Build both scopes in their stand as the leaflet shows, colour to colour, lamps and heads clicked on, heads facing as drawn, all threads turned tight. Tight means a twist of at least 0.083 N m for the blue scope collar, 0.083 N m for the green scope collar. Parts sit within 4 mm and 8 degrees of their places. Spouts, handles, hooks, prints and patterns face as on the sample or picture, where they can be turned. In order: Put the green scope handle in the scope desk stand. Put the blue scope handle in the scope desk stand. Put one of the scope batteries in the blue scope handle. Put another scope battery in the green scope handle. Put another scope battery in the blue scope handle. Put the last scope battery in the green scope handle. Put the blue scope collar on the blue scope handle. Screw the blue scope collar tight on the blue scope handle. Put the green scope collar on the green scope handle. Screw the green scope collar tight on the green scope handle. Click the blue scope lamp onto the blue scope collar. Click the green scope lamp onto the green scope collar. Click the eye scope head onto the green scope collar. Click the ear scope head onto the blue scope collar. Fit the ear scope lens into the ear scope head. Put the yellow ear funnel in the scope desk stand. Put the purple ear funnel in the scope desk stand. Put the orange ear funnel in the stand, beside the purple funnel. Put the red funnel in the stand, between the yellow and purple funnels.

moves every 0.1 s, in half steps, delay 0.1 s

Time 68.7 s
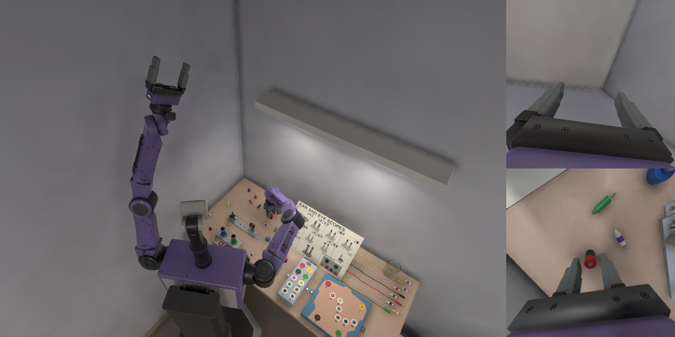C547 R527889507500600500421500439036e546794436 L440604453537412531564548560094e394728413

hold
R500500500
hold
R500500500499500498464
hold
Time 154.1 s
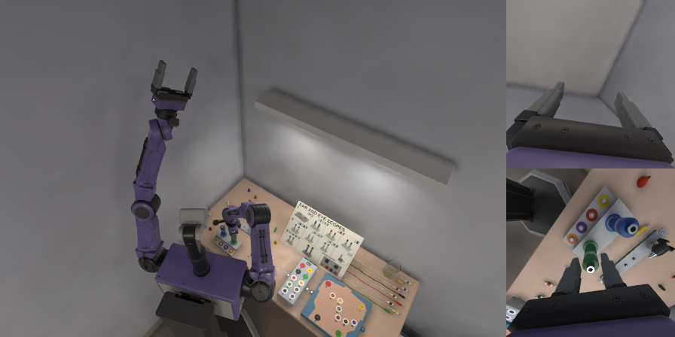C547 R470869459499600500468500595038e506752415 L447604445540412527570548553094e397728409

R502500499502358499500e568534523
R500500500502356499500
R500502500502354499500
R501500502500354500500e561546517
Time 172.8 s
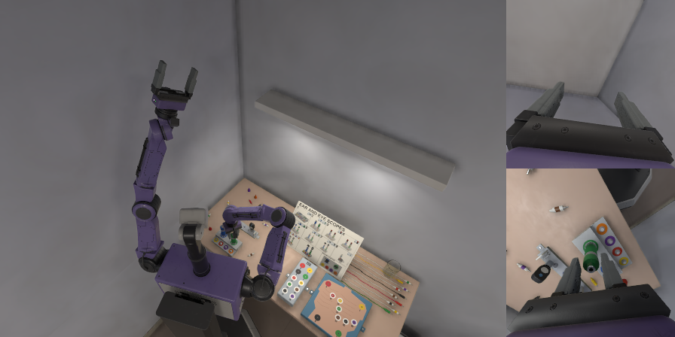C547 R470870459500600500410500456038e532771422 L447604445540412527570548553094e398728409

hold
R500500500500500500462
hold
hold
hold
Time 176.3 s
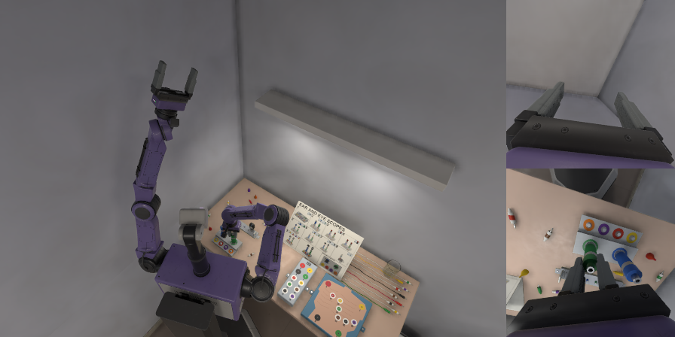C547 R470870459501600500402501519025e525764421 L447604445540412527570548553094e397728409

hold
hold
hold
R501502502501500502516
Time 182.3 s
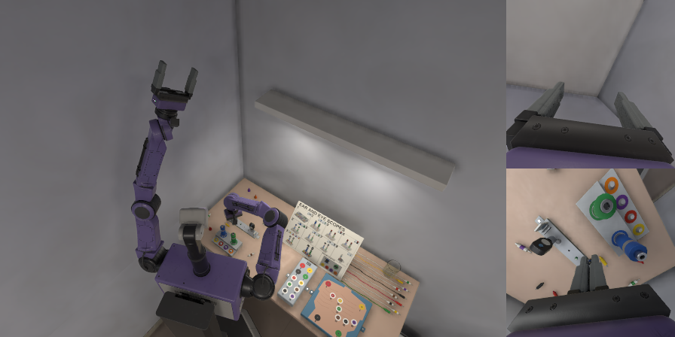C547 R468869479500600501407500462007e525780427 L447604446540412527570548553094e397728409

R417432454e460456492
R439458466
R459484479
R478498489
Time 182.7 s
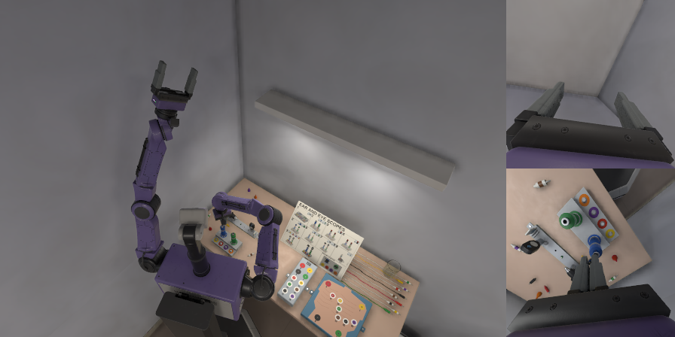C547 R455859472500600500407500463007e518772426 L447604445540412527570548553094e397728409

R491502496
hold
hold
hold
hold
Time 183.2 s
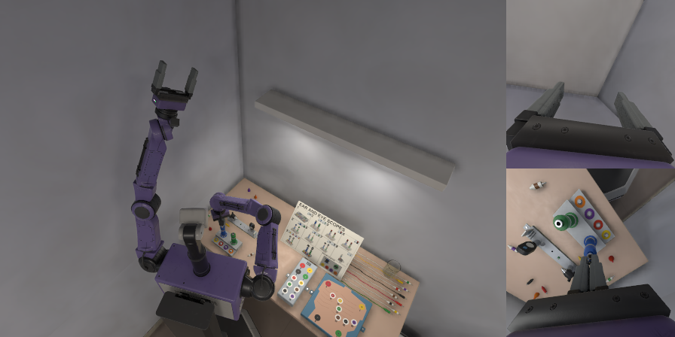C547 R454859471500600500407500462007e517772426 L447604446540412527570548553094e397728409

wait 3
R500502500
R502506499
R502510499
R502512499
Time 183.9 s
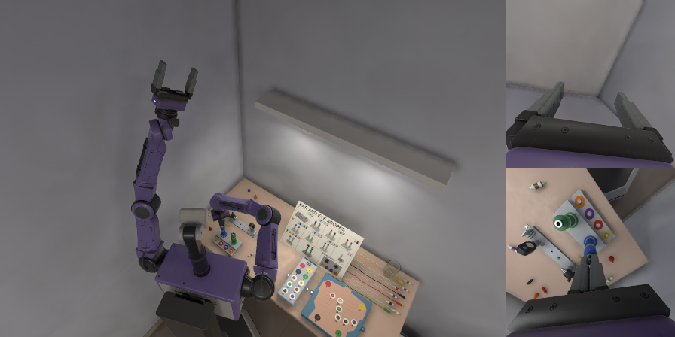C547 R454860471500600500407500462007e517772426 L447604445540412527570548553094e397728409

R500514500
R500514500
R500514500
R500512500
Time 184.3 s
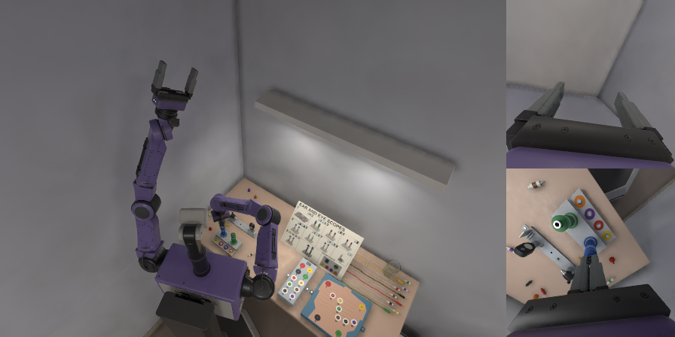C547 R454862471500600500407500462007e516773427 L447604446540412527570548553094e397728409

R500510500
hold
hold
hold
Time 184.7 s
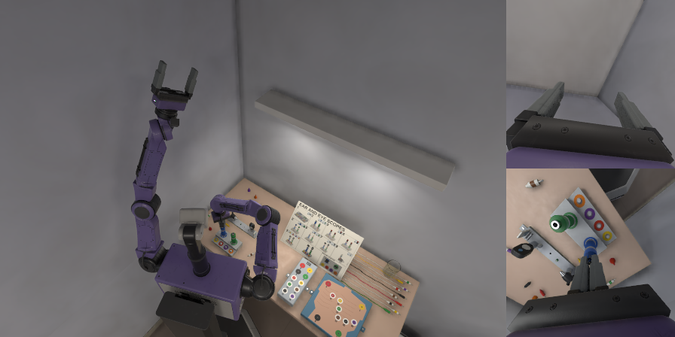C547 R454863471500600500407500462007e516774427 L447604446540412527570548553094e397728409

R502508499
R502516499
R502522499
R502528499
R504532500
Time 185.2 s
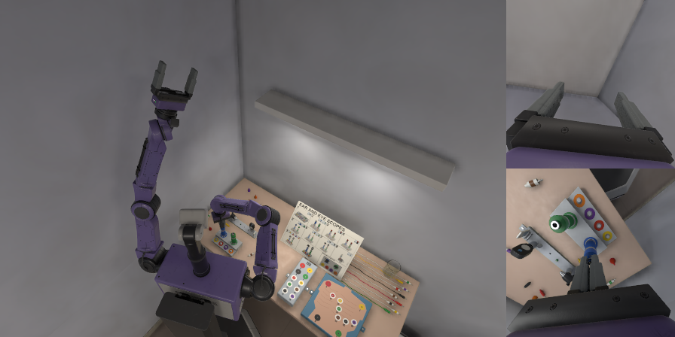C547 R454864471500600501407500463007e516774427 L447604444540412527570548553094e397728409

R504538500
R504540500
hold
hold
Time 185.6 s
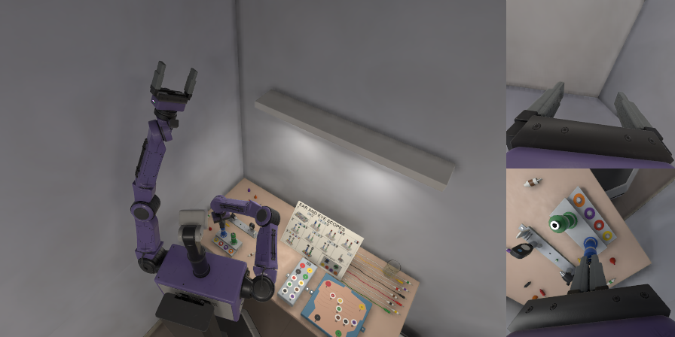C547 R454864471499600501407500463007e516774427 L447603444540412527570548553094e397728409

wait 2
R502526499
R502516499e502510504
R500506500
R500500500
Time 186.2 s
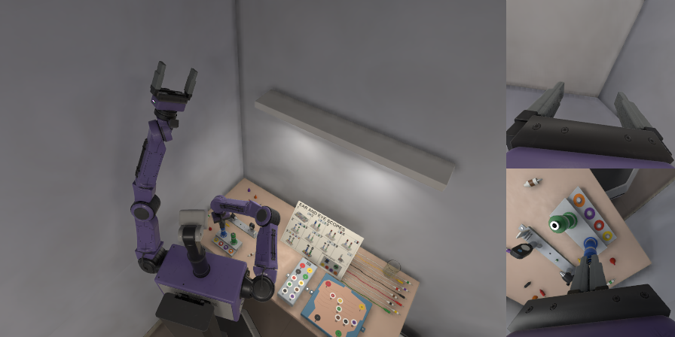C547 R454864471499600501407500463007e516774427 L447604444540412527570548553094e397728409

hold
hold
hold
R500500500500500500515
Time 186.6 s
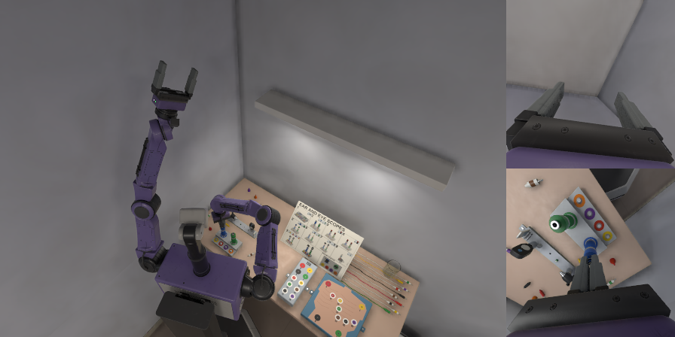C547 R454864471500600500407500462007e516774427 L447604446540412527570548553094e397729410

R500500500
hold
hold
hold
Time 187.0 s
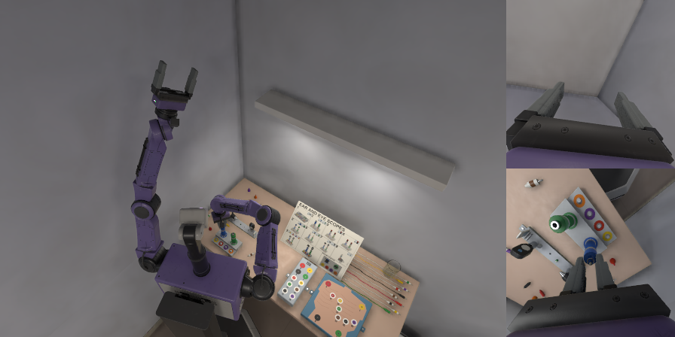C547 R454864471500600500407500462022e516774427 L447604446540412527570548553094e397728410

hold
R500480500
R504462503500498500500
R525462521500492500500
R547478541500484500500e530510500
R567510559500480500500e535536506
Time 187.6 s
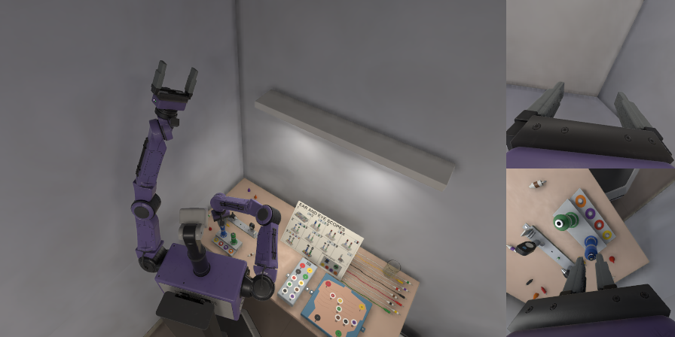C547 R455860472500600500408500461022e517772426 L447604446540412527570548553094e397728410

R578540567499476498500e533554512
R582562570499476498500
R579572569500476500500
R574582563502478499500
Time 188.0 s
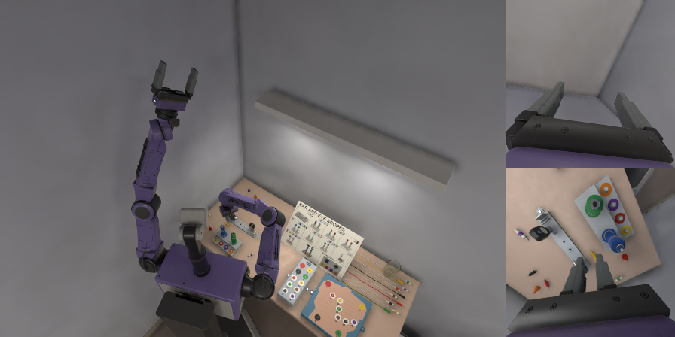C547 R466864482500600500413500450022e522779428 L447604446540412527569548553094e397728409

R565590554502480499500
R547594538502486499500e498574510
R528590524e492568506
R512574510
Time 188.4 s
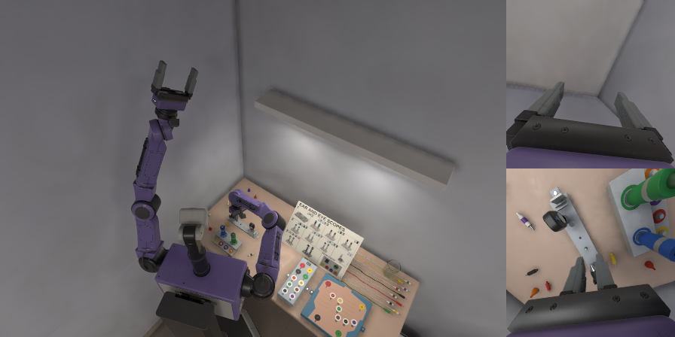C547 R477877492500600500420500440022e524791430 L447604445540412527569548553094e397728409

R502556504
R500532500
hold
hold
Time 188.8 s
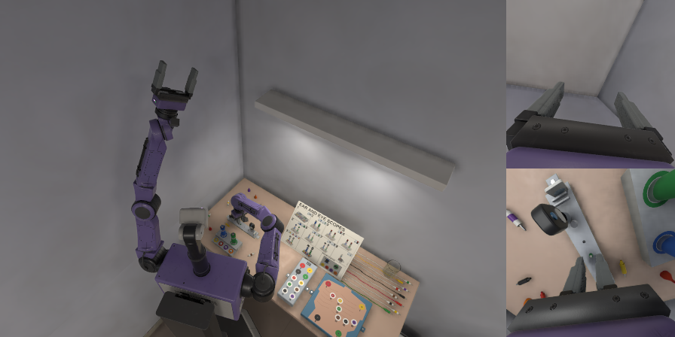C547 R479888493500600500420500439022e522798430 L447604446540412527570548553094e397728409

R500502500500498500500
hold
hold
hold
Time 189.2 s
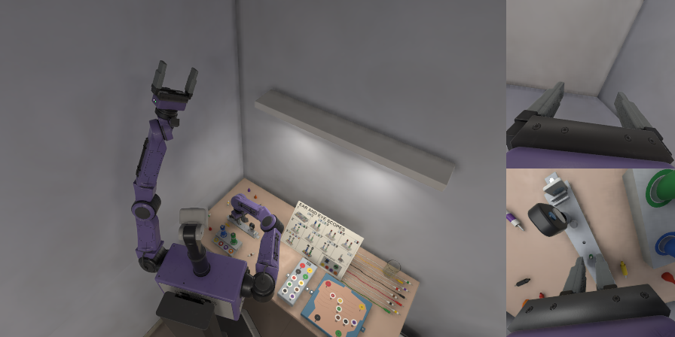C547 R479888493500600500421500439022e522799430 L447604446540412527570548553094e397728409

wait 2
R499514498
R499528498
R499534498
R499528498
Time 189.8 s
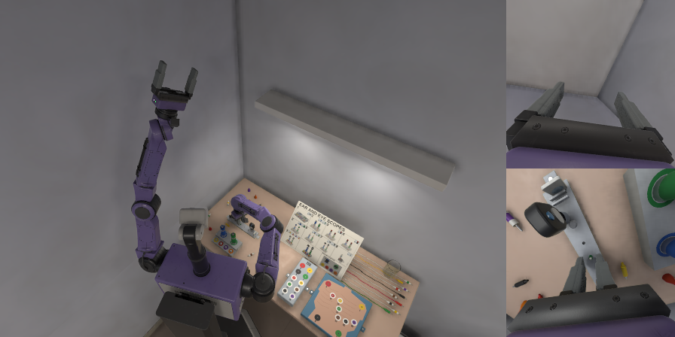C547 R478891493500600500421500439022e521801430 L447604445540412527570548553094e397728409

R500516500
hold
hold
hold
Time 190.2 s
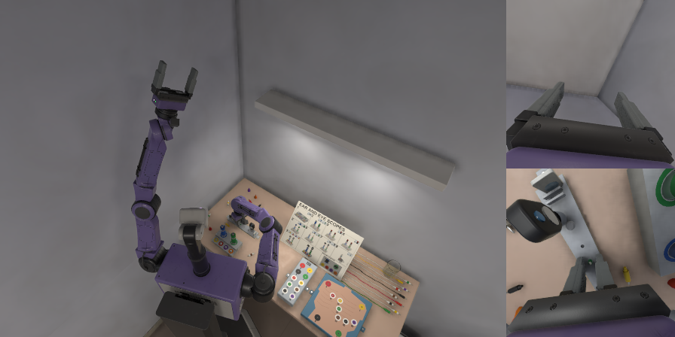C547 R478894493500600500421500439022e520802430 L447604446540412527570548553094e397728409

R500500500500502500478
hold
hold
hold
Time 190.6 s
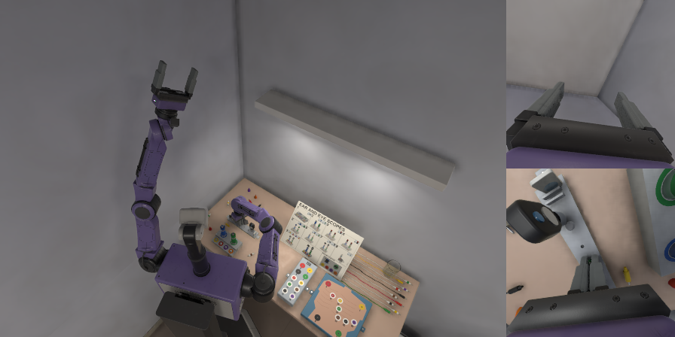C547 R478894493500600500420500439006e520802430 L447604446540412527570548553094e397728409

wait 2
R499476498
R499450494
R494420472500506500500e537436492
R486402444500512500500e547414486
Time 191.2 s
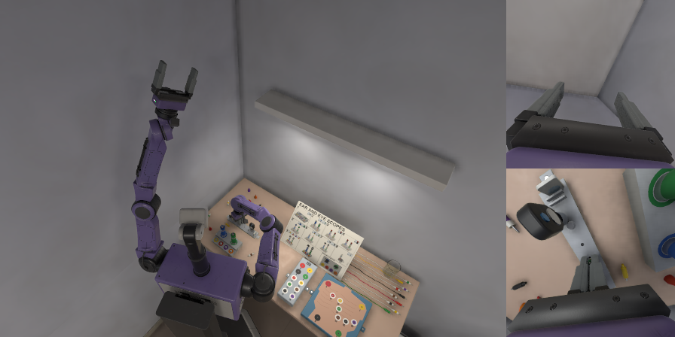C547 R478889492500600500420500440006e521799430 L447604446540412527570548553094e397728409

R478396416500518500500e550400478
R476398399498522501500
R473404390498524501500
R474408387498524501500
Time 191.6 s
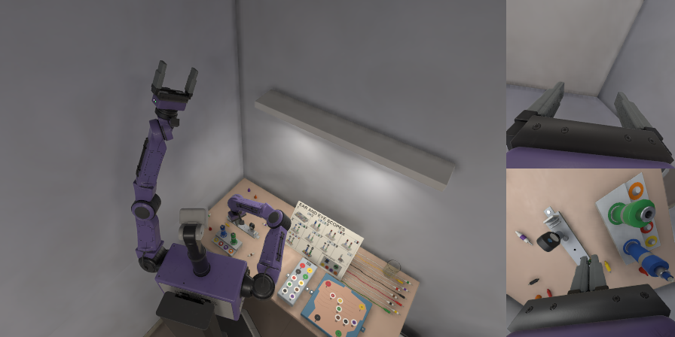C547 R475871477500600501414501449006e531780426 L447604445540412527570548553094e397728409

R475418393497522499500e520412460
R477432406497520499500e515430465
R483458430497516499500
R489484454
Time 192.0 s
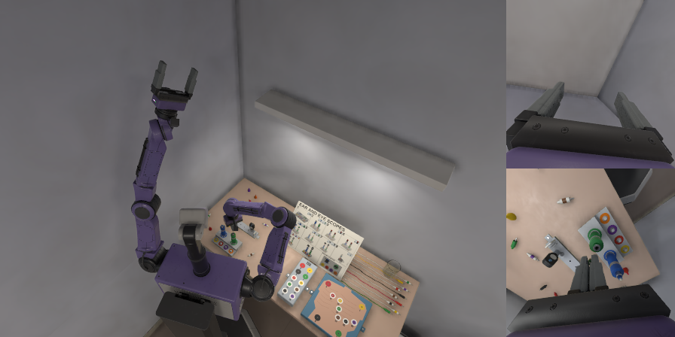C547 R471859462500600501409501459006e533767420 L447604445540412527570548553094e397728409

R493498474498506501500
hold
hold
hold
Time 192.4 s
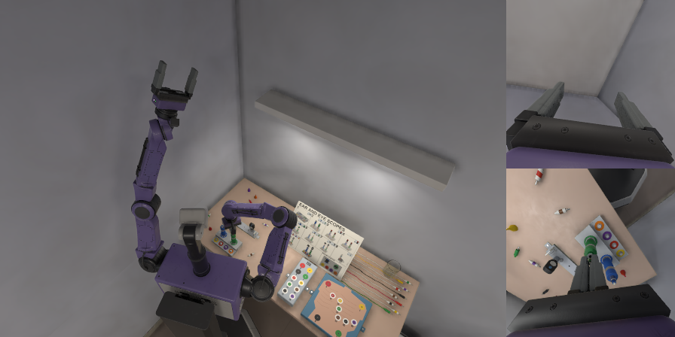C547 R470859459500600500408500462006e533765419 L447604446540412527570548553094e397728409

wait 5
R500502500
R500506500
R500510500
R500512500
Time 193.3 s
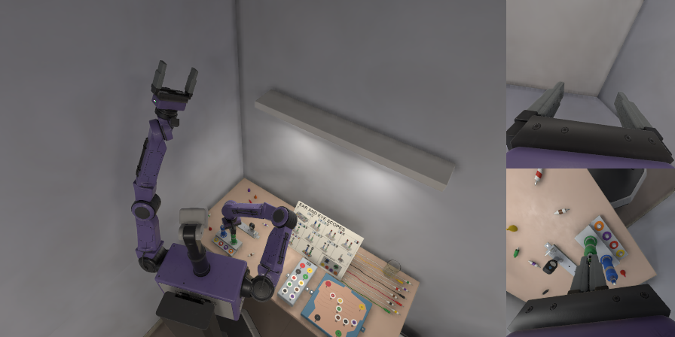C547 R470860459500600500408500462006e533766419 L447604445540412527570548553094e397728409

R500514500
R500514500
R502514499
R500512500
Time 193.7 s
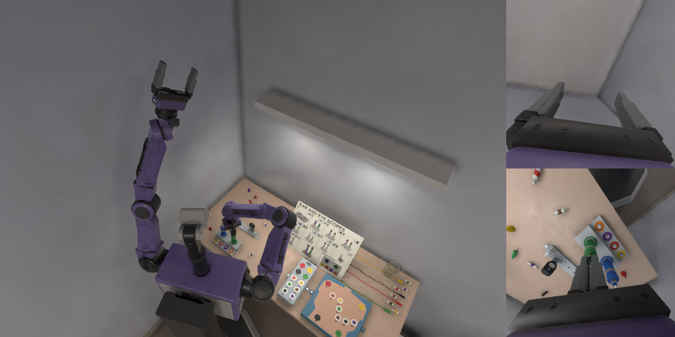C547 R470862459500600500408500462006e533766420 L447604446540412527570548553094e397728409

R500510500
hold
hold
hold
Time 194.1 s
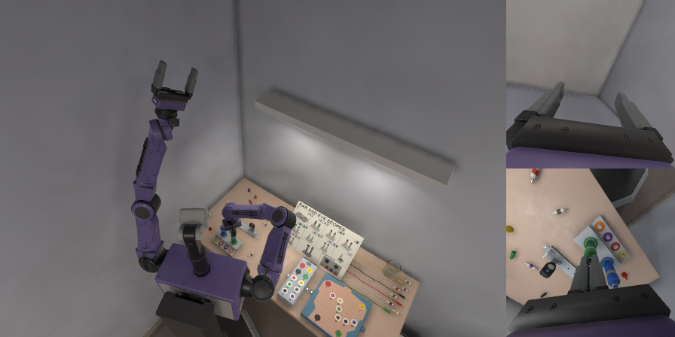C547 R470863459500600500408500462006e533767420 L447604445540412527570548553094e397728409

R502508499
R502516499
R502522499
R504528500
R504534500497500499500
R507538501
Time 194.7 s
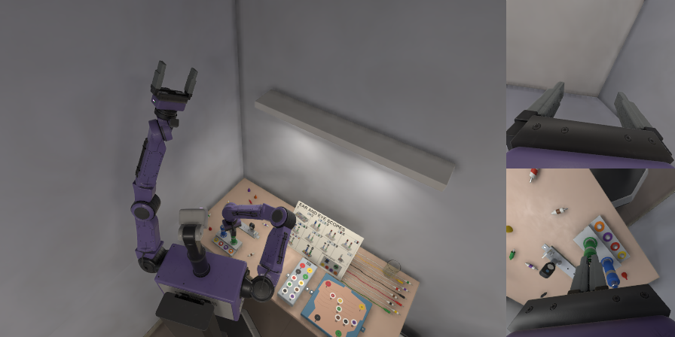C547 R470864459500600501408500462006e532767421 L447604444540412527570548553094e397728409

R506540499
hold
hold
hold
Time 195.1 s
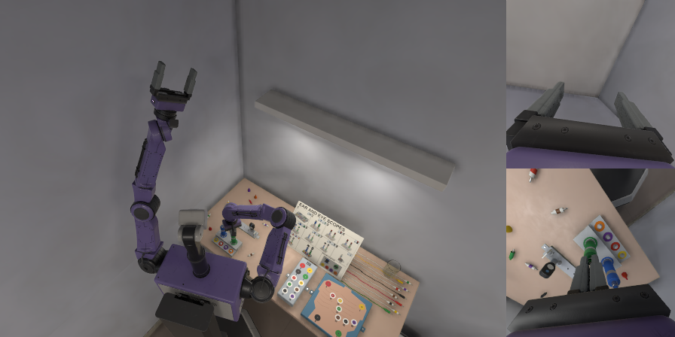C547 R470864459499600501408500462007e532768421 L447603444540412527570548553094e397728409

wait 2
R504526500
R503514501e500510504
R502508499
R500502500
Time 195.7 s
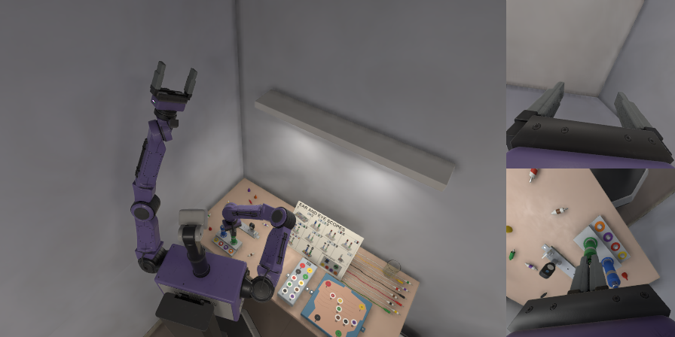C547 R470864459500600500408500462007e533768421 L447604445540412527570548553094e397728409

R500500500
hold
hold
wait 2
R500500500500500500515
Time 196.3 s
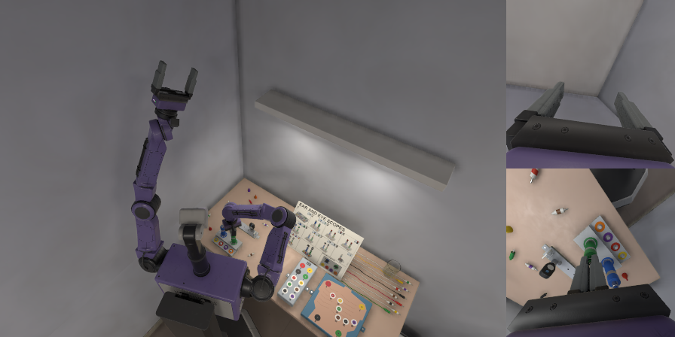C547 R470864459500600500408500462007e532768421 L447604445540412527570548553094e397728409

hold
hold
hold
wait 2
R500480500500500500513
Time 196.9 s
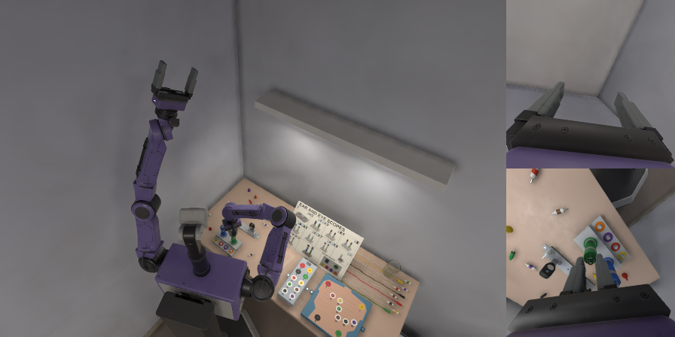C547 R470864459500600500408500462022e532768421 L447604445540412527570548553094e397728409

R503460501500498500500
R519452515500488500500
R539462531500474500500e533506489
R556488547500464500500e541528496
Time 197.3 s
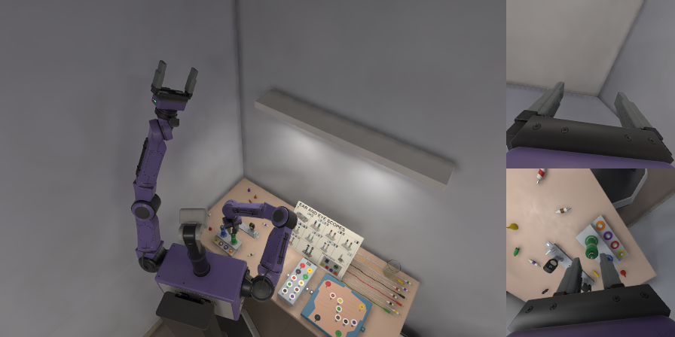C547 R471858460500600500409500459035e533765419 L447604445540412527570548553094e397728409

R566514556500458500500e540544504
R570534560500454500500e538554507
R570540560500454500500e531558508
R570544560502454499500e529558507
